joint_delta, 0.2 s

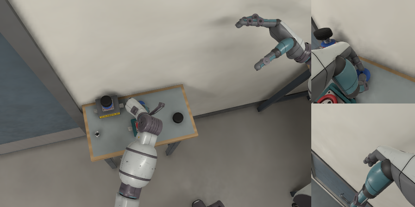R joints 30 51 10 128 -90 42 -113, 570 -240 609, 16 99 -5, 96 -15 23, 119, tips 21 -14 152, 30 130 154, 6 130 155. L joints 39 24 -45 98 4 -71 89, 736 54 10, 24 -37 -90, -84 -54 -1, 1, tips 24 -41 133, 27 -71 136, 9 -54 81. Torso joints 551. Camera 341 266 1284, 27 -21 -94, -48 -88 6

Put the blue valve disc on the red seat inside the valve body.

R500500499501499500501500t500500500m500500500 L505522506534538496467499t500495499i501506497m500499498
